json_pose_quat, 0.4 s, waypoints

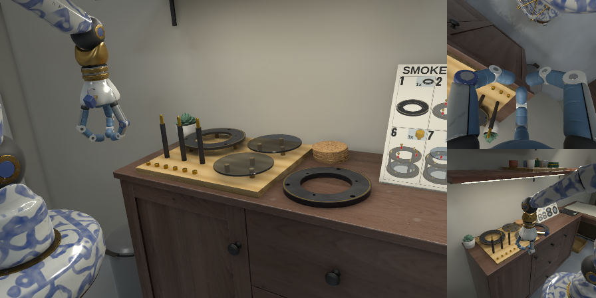R 342 126 164, 0 1 -100, -34 94 1, 18, tips 0 -19 131, 14 8 130, -14 8 130. Base. Camera -77 -742 431, 64 70 -33, 71 -70 -9
{"arm": {"position": [0.342, 0.126, 0.164], "rotation": [0.002, 0.171, -0.985, -0.004], "gripper": 0.018, "thumb": [0.000, -0.019, 0.131], "index": [0.014, 0.008, 0.130], "middle": [-0.014, 0.008, 0.130]}, "base": [0.000, 0.000, 0.000]}

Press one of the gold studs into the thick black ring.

{"arm": {"position": [0.342, 0.127, 0.120], "gripper": 0.024, "thumb": [0.000, -0.020, 0.132], "index": [0.017, 0.009, 0.133], "middle": [-0.017, 0.010, 0.133]}}
